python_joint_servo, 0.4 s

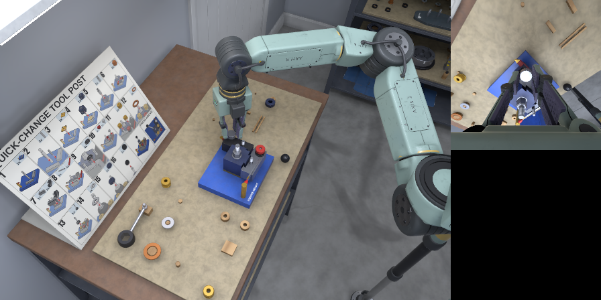R joints 57 113 -83 99 -66 93 85, 716 -35 111, -1 0 -100, -66 -75 1, 23. Torso joints 583. Base. Camera 421 551 906, 28 -53 -80, -87 -48 1
arm.servo_j([0.995, 1.965, -1.449, 1.719, -1.158, 1.632, 1.486])
arm.gripper.move(0.023)
torso.move(0.583)
base.move(0.000, 0.000, 0.000)

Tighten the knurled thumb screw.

arm.servo_j([0.996, 1.966, -1.449, 1.720, -1.158, 1.625, 1.595])
arm.gripper.move(0.015)
torso.move(0.584)
